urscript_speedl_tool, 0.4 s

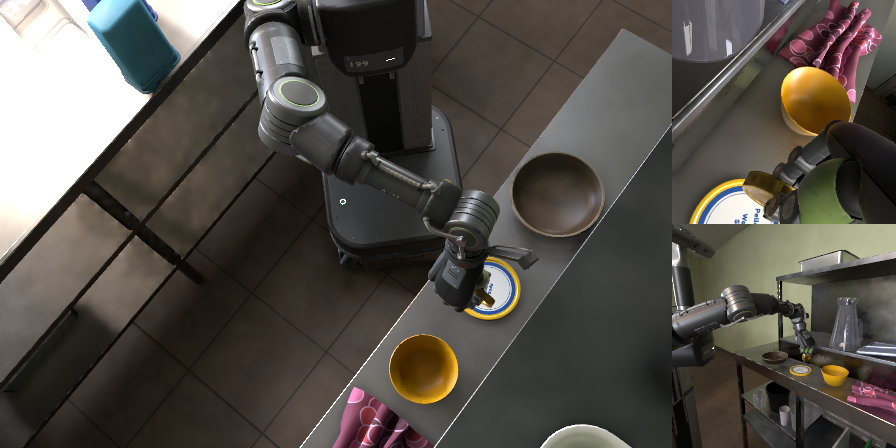R 84 1234 291, 39 91 17, -61 39 -69, 2, tips 16 39 113, 25 57 111, 6 56 114, -12 47 56, -26 44 52. Camera 1345, -12 94 32, 99 12 0

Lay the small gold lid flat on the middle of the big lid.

speedl(in_tool([-0.030, -0.094, 0.126, 0.59, 0.01, 0.13]), a=5)
rq_move(255)
set_thumb([0.000, 0.000, 0.000])
set_index([0.000, 0.000, 0.000])
set_middle([0.000, 0.000, 0.000])
set_ring([0.000, 0.000, 0.000])
set_little([0.000, 0.000, 0.000])
